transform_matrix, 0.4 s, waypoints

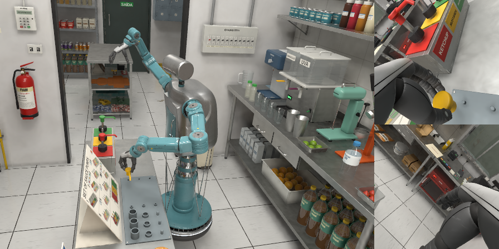R 403 -408 487, 0 0 -100, 100 0 0, 96, tips 15 -12 123, 21 106 124, 4 106 125. L 478 326 91, 0 0 -100, -66 76 0, 29, tips 14 -23 125, 24 -66 126, 7 -66 125. Base. Camera 731 1739 1039, -34 -84 -42, -94 34 8
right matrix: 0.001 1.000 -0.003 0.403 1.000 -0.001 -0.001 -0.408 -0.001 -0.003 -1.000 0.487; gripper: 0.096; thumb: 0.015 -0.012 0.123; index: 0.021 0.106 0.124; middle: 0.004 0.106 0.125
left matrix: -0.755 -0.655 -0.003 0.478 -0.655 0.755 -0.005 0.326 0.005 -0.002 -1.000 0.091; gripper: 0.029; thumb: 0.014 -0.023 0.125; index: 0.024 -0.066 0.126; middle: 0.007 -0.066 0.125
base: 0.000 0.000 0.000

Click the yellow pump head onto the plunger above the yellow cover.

left matrix: -0.391 -0.920 -0.001 0.494 -0.920 0.391 -0.005 0.279 0.005 -0.001 -1.000 0.214; gripper: 0.014; thumb: 0.018 -0.051 0.117; index: 0.022 -0.050 0.121; middle: 0.006 -0.054 0.120
